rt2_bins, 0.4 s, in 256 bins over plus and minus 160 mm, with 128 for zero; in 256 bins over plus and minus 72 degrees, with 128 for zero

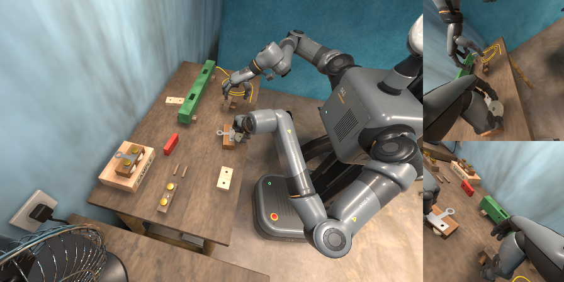R 503 -165 113, 0 0 -100, 100 2 0, 68, tips 17 4 124, 27 89 125, 6 89 125, -13 40 67. L 477 26 63, 10 0 -100, -16 99 -1, 19, tips 16 -21 124, 26 -70 125, 6 -44 67, -13 -42 59. Base. Camera 608 555 674, -1 -62 -78, -100 -6 6

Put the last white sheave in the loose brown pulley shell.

0 128 128 128 128 128 128 74 128 128 128 128 128 128 128 128 128 128 128 128 125 128 104 128 122 128 244 129 129 128 128 127 128 128 128 127 128 128 127 128 128 128
